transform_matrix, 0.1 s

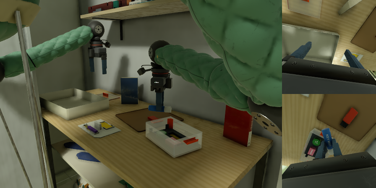R 628 69 847, 0 0 -100, 87 49 0, 22. L 623 508 945, 0 0 -100, 0 -100 0, 110. Camera 54 -447 1097, 65 71 -25, 73 -68 -1
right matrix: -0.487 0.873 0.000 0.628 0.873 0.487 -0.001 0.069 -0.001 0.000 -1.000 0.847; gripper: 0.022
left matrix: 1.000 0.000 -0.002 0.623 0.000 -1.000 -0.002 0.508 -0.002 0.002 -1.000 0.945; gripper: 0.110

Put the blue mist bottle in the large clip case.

right matrix: -0.202 0.979 -0.002 0.625 0.979 0.202 -0.001 0.029 0.000 -0.002 -1.000 0.845; gripper: 0.016
left matrix: 1.000 0.000 -0.001 0.623 0.000 -1.000 0.000 0.509 -0.001 0.000 -1.000 0.945
